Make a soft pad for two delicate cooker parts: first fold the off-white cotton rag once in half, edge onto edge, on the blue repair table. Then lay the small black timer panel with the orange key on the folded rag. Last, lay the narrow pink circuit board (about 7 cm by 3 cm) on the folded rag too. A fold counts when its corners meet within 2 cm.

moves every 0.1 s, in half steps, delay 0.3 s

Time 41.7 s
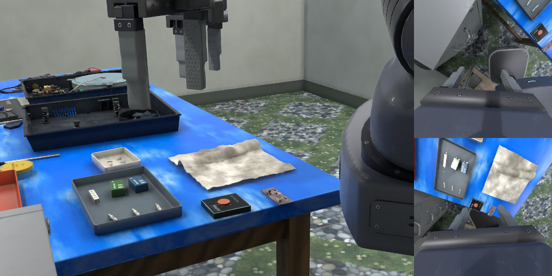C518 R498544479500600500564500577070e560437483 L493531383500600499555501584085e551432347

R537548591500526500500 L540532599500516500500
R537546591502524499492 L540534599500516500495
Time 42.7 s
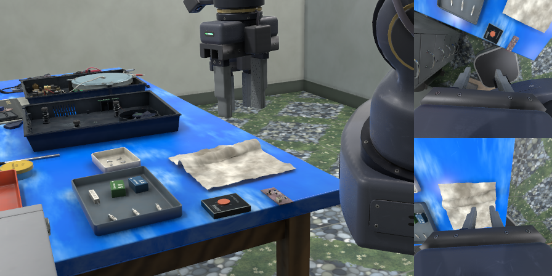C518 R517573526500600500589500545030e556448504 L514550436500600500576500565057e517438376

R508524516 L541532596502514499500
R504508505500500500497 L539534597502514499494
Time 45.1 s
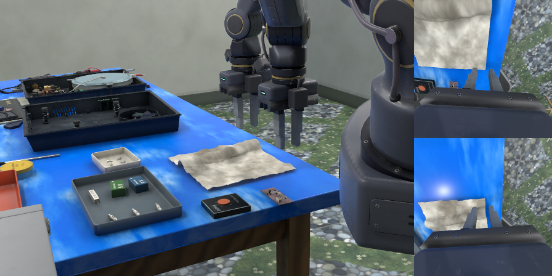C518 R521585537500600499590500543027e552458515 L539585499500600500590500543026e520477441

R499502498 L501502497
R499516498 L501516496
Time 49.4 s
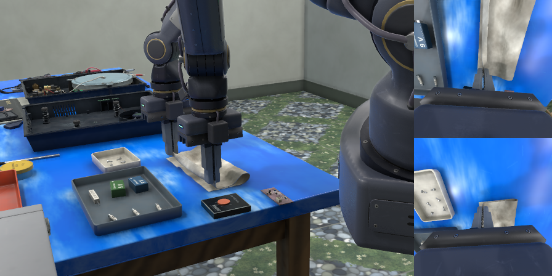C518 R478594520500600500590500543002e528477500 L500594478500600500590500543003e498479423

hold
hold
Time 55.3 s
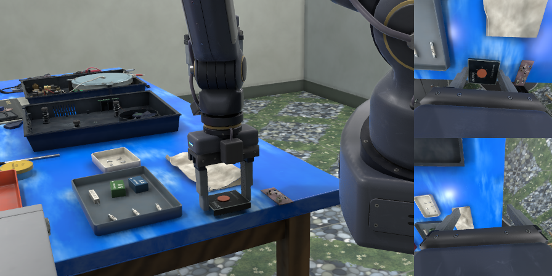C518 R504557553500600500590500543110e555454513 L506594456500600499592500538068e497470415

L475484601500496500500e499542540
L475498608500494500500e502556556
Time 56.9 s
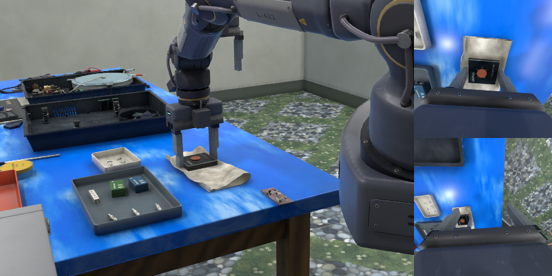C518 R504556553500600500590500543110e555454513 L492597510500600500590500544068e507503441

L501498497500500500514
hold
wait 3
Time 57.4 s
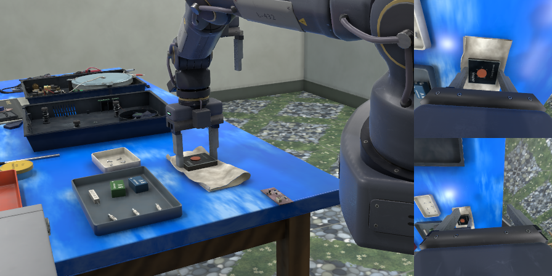C518 R504557553500600500590500543110e555454513 L492596510500600500590500544068e507504441

hold
hold
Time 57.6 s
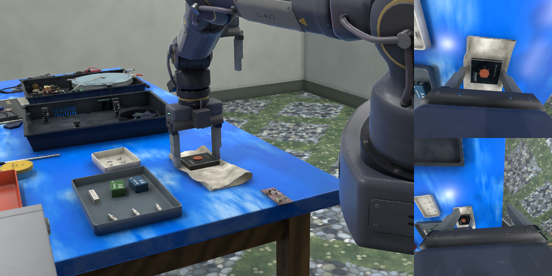C518 R504557553500600500590500543110e555454513 L492596510500600500590500544082e507504441

hold
L501480497
L504462492500500500497
L516442480
L530436463500500500491
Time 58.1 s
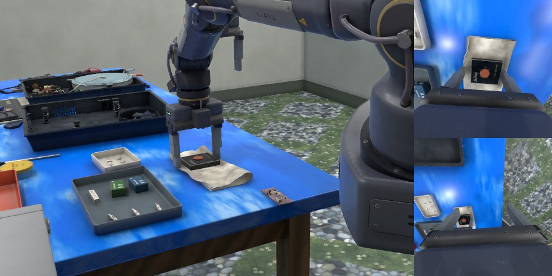C518 R504557553500600500590500543110e555454513 L492596510500600500590500544082e507504441

L546450442500502500500e481418458
L558478428500504500491e483430455
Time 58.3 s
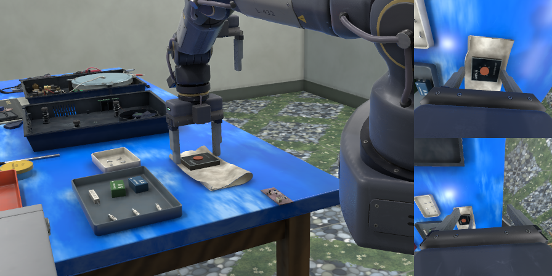C518 R504557554500600500590500543110e555454513 L492593510500600500590500544082e507500440

L566494421
L567500418499504498492
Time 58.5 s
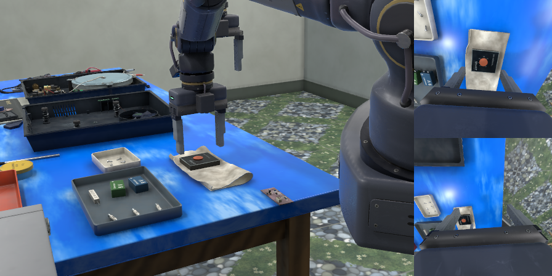C518 R504557554500600500590500543110e555454513 L495586506500600500590500544074e506491437

L567502416499504498500
L564502419500504500492
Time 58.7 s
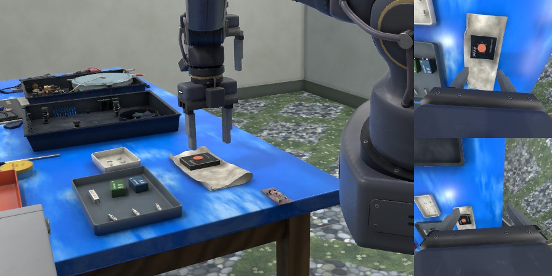C518 R504557553500600500590500543110e555454513 L501584499499600500590501543065e504484432

L566504421498506501500
L563508424497506499496
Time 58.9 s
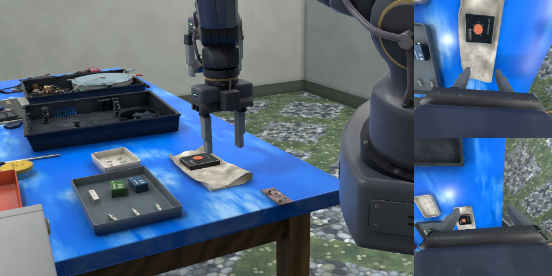C518 R504556553500600500590500543110e555454513 L508584491500600500591500542057e504477428

L553520433
L545532445e512496511
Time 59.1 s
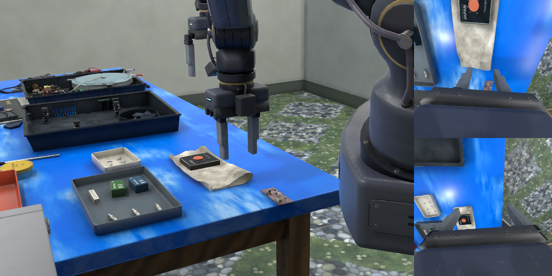C518 R504556553500600500590500543110e555454513 L517584480499600501592500540049e506469425

L531536462
L518530477
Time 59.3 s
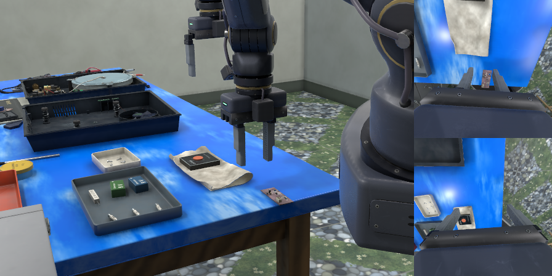C518 R504556553500600500590500543110e555454513 L522585474500600500592500538045e508467425

L509518489
hold
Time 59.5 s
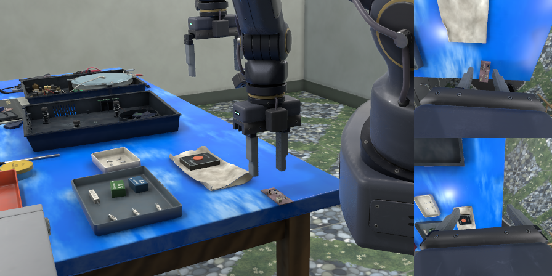C518 R504556553500600500590500543110e555454513 L527588468500600500592500538045e509466426

L501498497
L501498497
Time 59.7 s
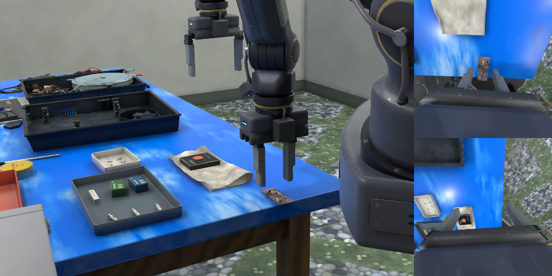C518 R504557554500600500590500543110e555454513 L528592466500600500592500538045e510467428

L501500497500500500494
L501506497
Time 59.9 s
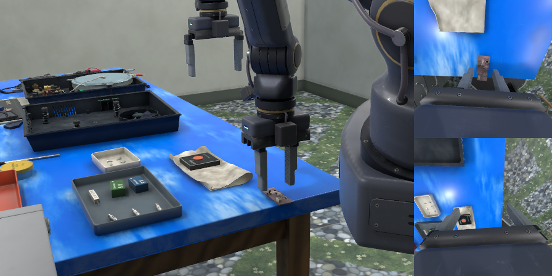C518 R504557553500600500590500543110e555454513 L529592465500600500592500538045e511467428

L501514496500498500492
L501522496
L499524496
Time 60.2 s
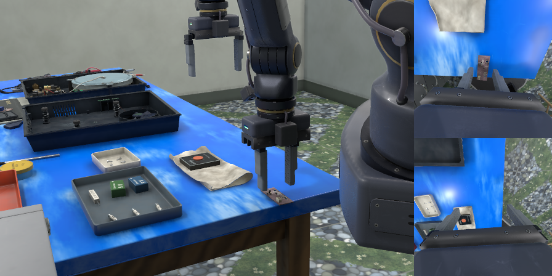C518 R504557553500600500590500543110e555454513 L529593465500600499592500538045e511467428

L499516498
hold
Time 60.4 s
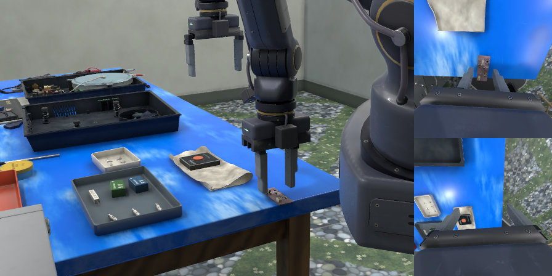C518 R504557553500600500590500543110e555454513 L529594465500600499592500539045e511468429

hold
hold
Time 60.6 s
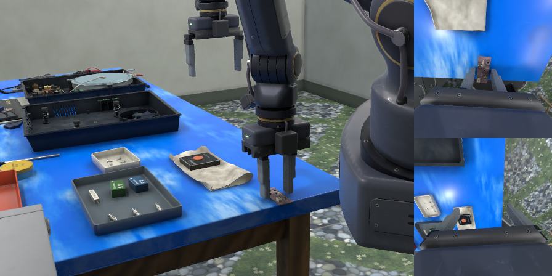C518 R504557553500600500590500543110e555454513 L529597465500600499592500539037e511470431

hold
hold
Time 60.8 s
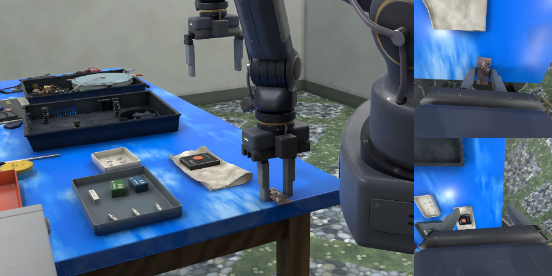C518 R504557553500600500590500543110e555454513 L529598465500600499592500539037e511470431

L501498497501500502497
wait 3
L499498498502500499497
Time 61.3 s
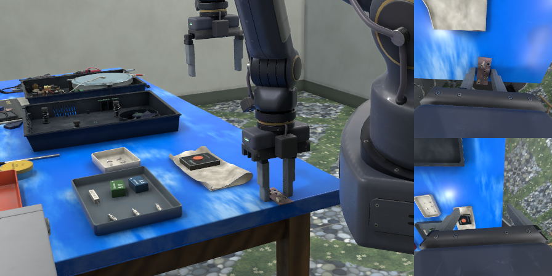C518 R504557553500600500590500543110e555454513 L529598465500600499592500539037e512470431

hold
L501500497500500500497
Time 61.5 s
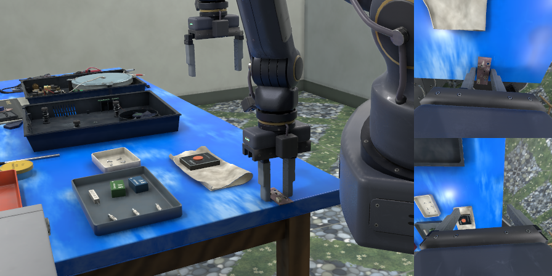C518 R504557553500600500590500543110e555454513 L529598465499600500592501539034e512470431

L502500499
L502500499500500500497
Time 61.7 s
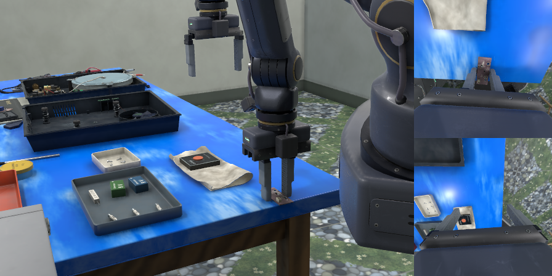C518 R504557553500600500590500543110e555454513 L529597465500600500592500539031e512470431

hold
L501500497500500500497
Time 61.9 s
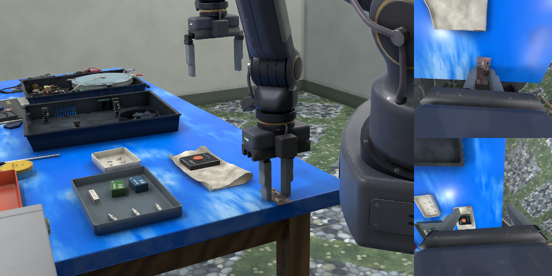C518 R504556553500600500590500543110e555454513 L529597464500600500592500539028e512470431

hold
L501500497500500500497
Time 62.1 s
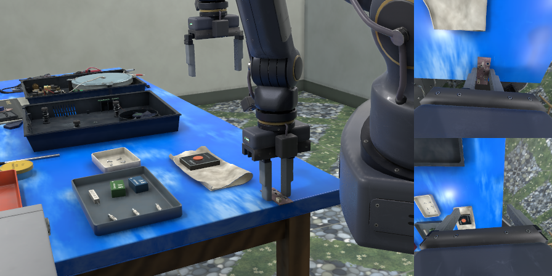C518 R504557553500600500590500543110e555454513 L529597465500600500592500539028e512470431

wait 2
L499482498
L496462501
L484442516
L468434530
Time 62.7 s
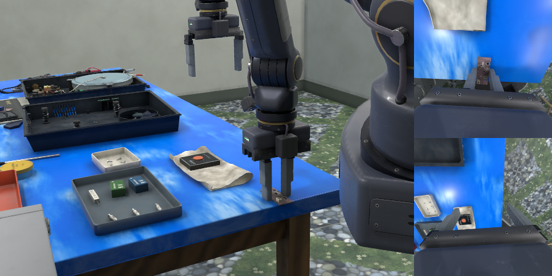C518 R504557553500600500590500543110e555454513 L529597464500600500592500539028e512470431

L448454547500498500500
L432480561500494500500
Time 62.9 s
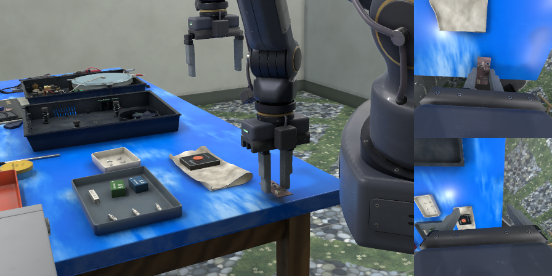C518 R504556553500600500590500543110e555454513 L527590466500600500592501539028e510466427

L426496569500494500500e465548503
L424500570500494500500
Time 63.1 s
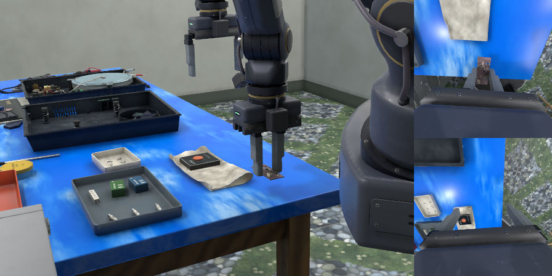C518 R504556553500600500590500543110e555454513 L524585469499600500592501539028e509465425

L435518558500494500500
L450536546
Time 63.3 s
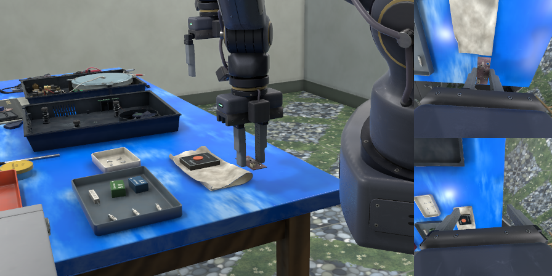C518 R504557554500600500590500543110e555454513 L514584479500600500591500542028e504470424

L468546530
L482544515503500501500
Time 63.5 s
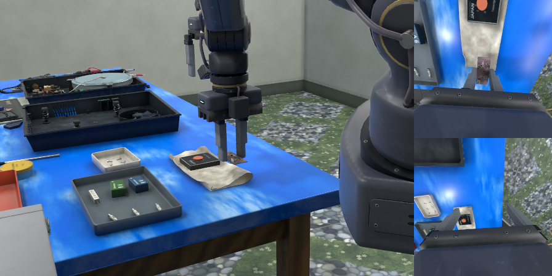C518 R504557554500600500590500543110e555454513 L508585484500600499590500543028e503473425

L493536504
L497526499
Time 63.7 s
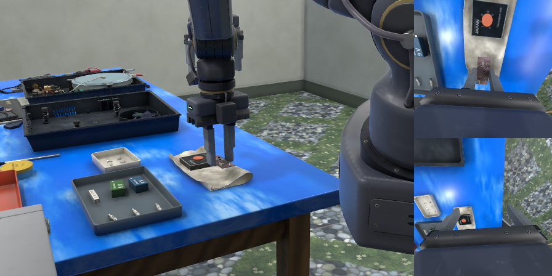C518 R504557554500600500590500543110e555454513 L504590488500600499590500544028e501480428

L500512500
hold
